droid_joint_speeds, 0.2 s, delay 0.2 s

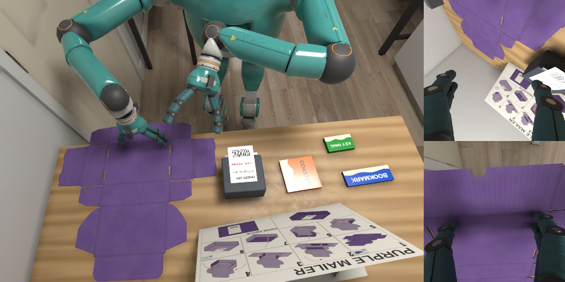R joints 92 68 -62 99 84 -85 -51, 553 -231 17, 9 3 -100, -23 97 0, 126, tips 0 -75 145, 12 76 146, -12 74 147. L joints 116 42 -71 122 38 -97 44, 549 -25 195, 84 -13 -52, -23 79 -57, 126, tips 0 75 145, 12 -74 147, -12 -74 147. Torso joints 379. Base. Camera 876 132 789, -43 -15 -89, -19 98 -8

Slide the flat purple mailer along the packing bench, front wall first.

[-0.12, 0.22, 0.05, 0.42, 0.00, 0.03, 0.17, 0.11, 0.000, 0.000, 0.000, 0.000, 0.000, 0.000, 0.000, 0.000, 0.000, 0.00, 0.00, 0.00, -0.01, 0.00, 0.01, 0.00, 0.00, 0.000, 0.000, 0.000, 0.000, 0.000, 0.000, 0.000, 0.000, 0.000, 0.000, 0.000, 0.000, 0.00]
